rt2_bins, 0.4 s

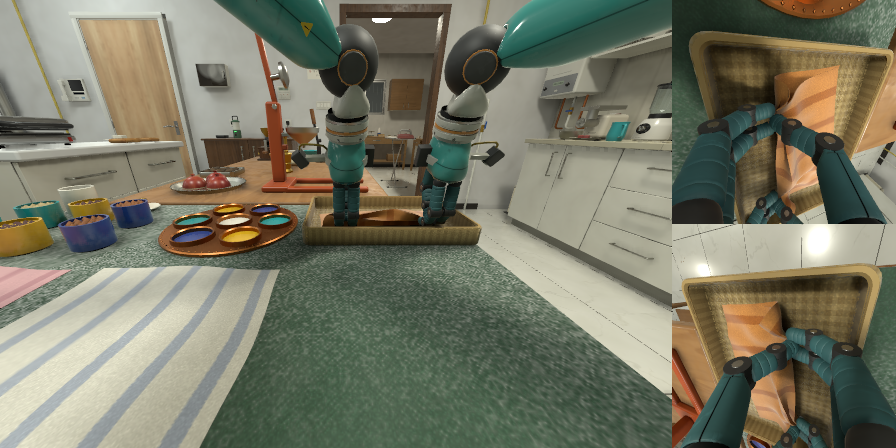R 597 -174 36, 35 -1 -94, -94 -1 -35, 0, tips 0 7 139, 12 10 144, -12 15 145. L 593 -18 34, 35 -1 -94, 94 -1 35, 0, tips 0 -7 141, 12 -17 145, -12 -17 145. Base. Head 0 22. Camera 190 0 179, 93 0 -38, 0 -100 0

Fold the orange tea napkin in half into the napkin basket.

0 127 129 129 128 128 128 255 128 102 141 128 146 135 128 145 135 127 128 130 128 128 128 255 128 155 142 128 113 134 128 113 134 128 128 128 128 128
